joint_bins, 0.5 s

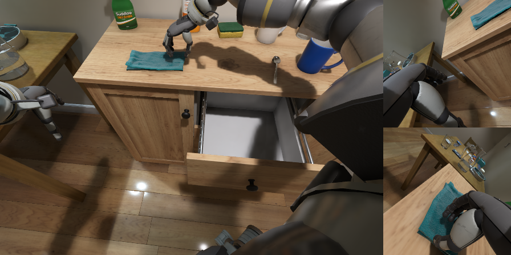R joints 98 67 -64 89 100 -57 -34, 724 -334 851, 3 3 -100, 68 73 4, 34, tips 13 16 104, 18 63 105, 3 63 105, -11 63 102, -23 65 92. L joints 86 29 -51 118 35 -92 44, 677 40 870, 4 -1 -100, -95 30 -4, 81, tips 13 10 103, 18 -89 104, 3 -89 105, -11 -90 102, -24 -88 86. Torso joints 113. Camera 305 -45 1185, 43 -35 -83, -63 -77 0

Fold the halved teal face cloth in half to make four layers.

116 128 126 130 126 140 125 109 128 128 128 128 128 128 128 128 128 128 128 128 128 128 128 128 128 128 128 128 128 128 255 128 128 128 128 128 128 128 128 128 128 128 128 128 128 128 128
